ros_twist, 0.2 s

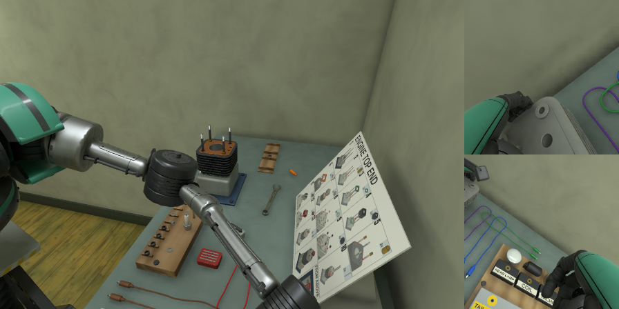R 505 -129 276, -1 -1 -100, 98 17 -1, 10, tips 18 29 106, 18 65 108, 7 43 74, -10 40 66, -22 39 59. L 709 204 72, 0 0 -100, -97 -26 0, 96, tips 15 12 122, 21 -117 116, 4 -117 120, -12 -117 115, -28 -109 99. Base. Camera 645 5 582, -45 75 -49, 86 51 -1

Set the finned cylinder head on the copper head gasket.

right_twist: {linear: {x: 0.000, y: 0.000, z: 0.000}, angular: {x: 0.00, y: 0.00, z: 0.00}}
right_gripper: {position: 0.009}
right_thumb: {thumb_x: 0.000, thumb_y: 0.000, thumb_z: 0.000}
right_index: {index_x: 0.000, index_y: 0.000, index_z: 0.000}
right_middle: {middle_x: 0.000, middle_y: 0.000, middle_z: 0.000}
right_ring: {ring_x: 0.000, ring_y: 0.000, ring_z: 0.000}
right_little: {little_x: 0.000, little_y: 0.000, little_z: 0.000}
left_twist: {linear: {x: -0.019, y: -0.003, z: 0.017}, angular: {x: 0.04, y: 0.00, z: -0.29}}
left_gripper: {position: 0.096}
left_thumb: {thumb_x: 0.000, thumb_y: 0.000, thumb_z: 0.000}
left_index: {index_x: 0.000, index_y: 0.000, index_z: 0.000}
left_middle: {middle_x: 0.000, middle_y: 0.000, middle_z: 0.000}
left_ring: {ring_x: 0.000, ring_y: 0.000, ring_z: 0.000}
left_little: {little_x: 0.000, little_y: 0.000, little_z: 0.000}
cmd_vel: {linear: {x: 0.000, y: 0.000}, angular: {z: 0.00}}
